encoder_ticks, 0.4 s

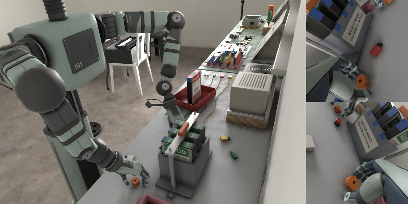R joints 99 24 9 119 -25 37 -72, 381 -149 17, -1 1 -100, 81 58 0, 43, tips 13 11 104, 18 67 105, 4 68 105, -11 67 102. L joints 90 40 34 116 -2 35 -78, 403 137 18, -1 0 -100, -82 57 0, 43, tips 13 -11 104, 17 -67 106, 3 -67 105, -11 -67 102. Torso joints 814. Base. Camera 758 -570 650, -46 73 -51, 87 48 -11
3174,2318,2147,3402,1767,2472,1229,43,13,11,104,18,67,105,4,68,105,-11,67,102,3072,2503,2437,3370,2023,2448,1158,43,13,-11,104,17,-67,106,3,-67,105,-11,-67,102,814,0,0,2048

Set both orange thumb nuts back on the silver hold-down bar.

3166,2316,2148,3395,1764,2472,1227,41,13,13,104,18,65,105,4,66,105,-11,65,102,3065,2501,2436,3364,2016,2448,1154,40,13,-14,104,17,-65,106,3,-65,105,-11,-65,102,814,0,0,2048
